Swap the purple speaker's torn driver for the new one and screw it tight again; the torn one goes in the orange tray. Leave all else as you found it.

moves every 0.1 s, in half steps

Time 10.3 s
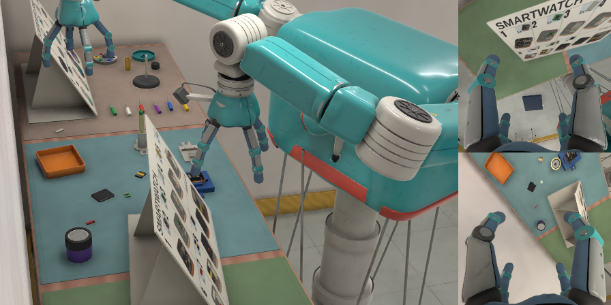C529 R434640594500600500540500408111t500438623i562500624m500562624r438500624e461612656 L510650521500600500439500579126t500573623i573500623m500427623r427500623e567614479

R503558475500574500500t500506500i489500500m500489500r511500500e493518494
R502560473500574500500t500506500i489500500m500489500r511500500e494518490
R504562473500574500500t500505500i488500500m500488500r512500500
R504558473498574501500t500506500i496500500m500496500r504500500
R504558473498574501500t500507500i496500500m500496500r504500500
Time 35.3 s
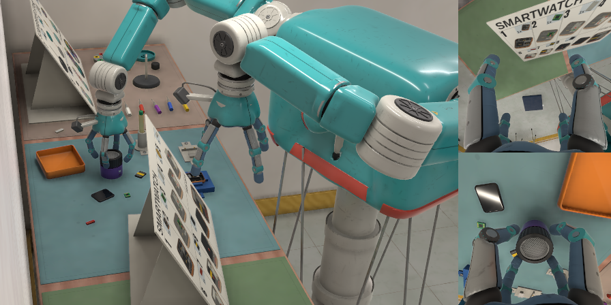C529 R440727646500600500515500599064t500461623i539500623m500539623r461500623e474630692 L510650521500600500439500579126t500573623i573500623m500427623r427500623e567613479

R502498499
hold
hold
Rt500505500i496500500m500496501r505500500
R500500500i495500500
Rt500505500i495500500m500495501r506500500
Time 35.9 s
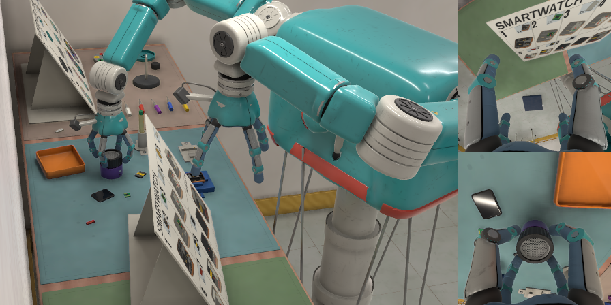C529 R440727646500600500528500596059t500464623i537500623m500537623r464500624e474630692 L510650521500600499439500579126t500573623i573500623m500427623r427500623e567613479

Rt500506500i495500500m500495500r506500500
Rt500501500i499500500m500498500r502500500
R503498501t500508498i488500497m500488497r512500497
R503506501t500515494i477500491m500477491r523500491e495496493
R503512503t500520492i472500488m500472488r528500488e496500495
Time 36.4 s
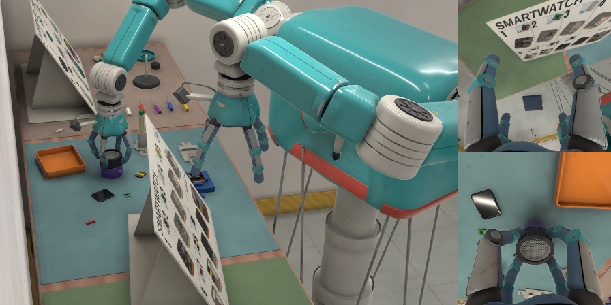C529 R440728646500600500528500596050t500469623i532500623m500532623r469500623e473630692 L510650521500600499439500579126t500573623i573500623m500427623r427500623e567613479

R503516503500496500500t500517493i475500490m500474489r525500489
R503518503500488500500i476500491m500475490r524500490
R503518503499464498500
R503518503501436497500t500518493i473500489m500473489r527500489
R503518503502414499500t500519493i471500488m500471488r528500488
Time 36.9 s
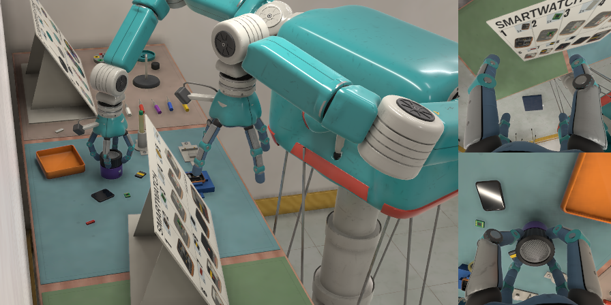C529 R440728646499600500509500600049t500470622i531500622m500532622r469500622e473630692 L511650521500600500439500579126t500573623i573500623m500427623r427500623e567613479

R503518503500400500500t500520492i471500487m500471487r529500487
R503518503499392498500
R503518503501390497500
R503516503502390499500
R503516503502392499500
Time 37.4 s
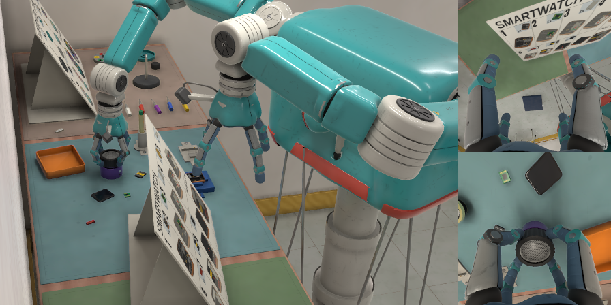C529 R440728646500600500425500566049t500470622i531500622m500532622r469500622e474631692 L511650521500600500439500579126t500573623i573500623m500427623r427500623e567613479

R503518503502392499500e492504490
R503516503500392500500e495504493
R503516503499390498500e496508495
R503516503501392497500
R503518503502392499500
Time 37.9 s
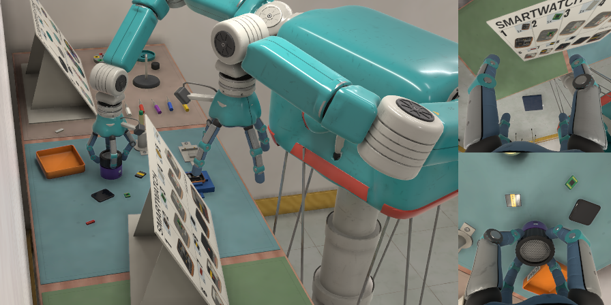C529 R440728646500600500407500463049t500470622i531500622m500532622r469500622e473630692 L510650521500600500439500579126t500573623i573500623m500427623r427500623e567613479

R503516503500392500500
R503516503500392500500i470500487m500470487r530500487
R503516503502392499500
R503516503502390499500
R505516502500392500500
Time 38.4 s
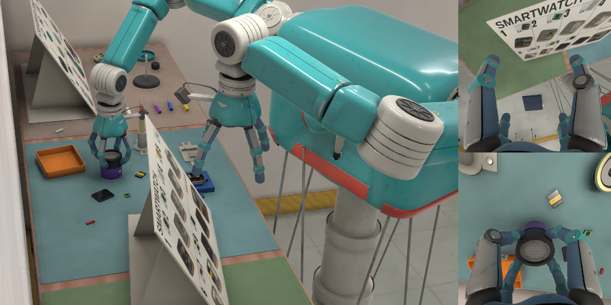C529 R440728646500600500471500404049t500470622i531500622m500532622r469500622e473631692 L510650521500600500439500579126t500573623i573500623m500427623r427500623e567613479

R506516504500392500500
R506516504502390499500e496504495
R504516505502390499500e492506490
R504516505501392497500
R504516505499392498500
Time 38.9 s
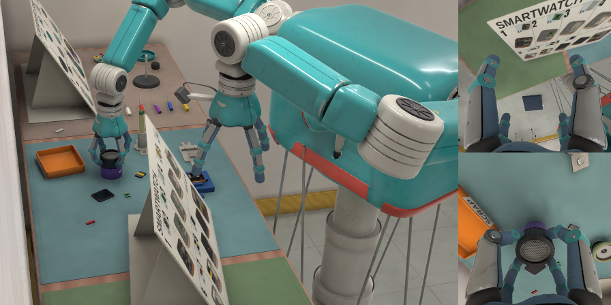C529 R439728646499600500572500431049t500470622i531500622m500532622r469500622e473630691 L510650521500600500439500579126t500573623i573500623m500427623r427500623e567613479

R506516504500392500500
R506516504502390499500
R504516505502390499500
R505516507501392497500
R505516507502392499500
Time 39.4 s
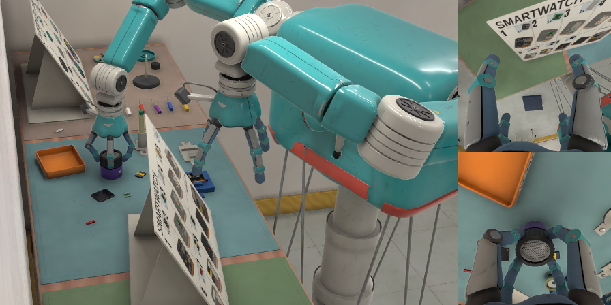C529 R440728646499600500597501523049t500470622i531500622m500532622r469500622e473630692 L510650521500600500439500579126t500573623i573500623m500427623r427500623e567613479

R504516505500404500500
R504516505499422498500
R504516505501454497500e495504493
hold
hold
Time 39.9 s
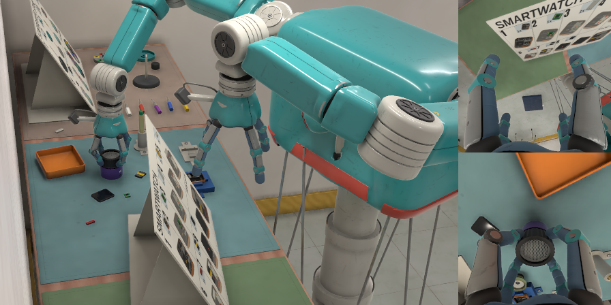C529 R440728646499600500570500572049t500470622i531500622m500532622r469500622e473630691 L510650521500600500439500579126t500573623i573500623m500427623r427500623e567613479

hold
R503506503t500515495i477500492m500477492r523500492
R503496501t500505498i492500498m500492498r508500498
R501494502t500499500i501500500m500501500r499500500
R503494501t500498500i502500500m500502500r498500500
